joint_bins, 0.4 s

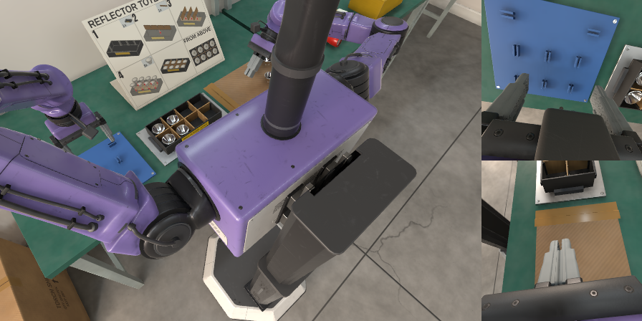R joints 62 82 109 105 -25 -88 120, 431 -284 74, -10 70 -71, 99 14 0, 4. L joints 161 27 7 119 -22 -58 43, 437 280 124, 0 0 -100, 5 -100 0, 94. Torso joints 736. Base. Camera -120 245 726, 38 -35 -86, -64 -76 3

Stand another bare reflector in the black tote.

126 139 127 89 155 87 105 19 128 128 128 128 128 128 128 255 128 128 128 128
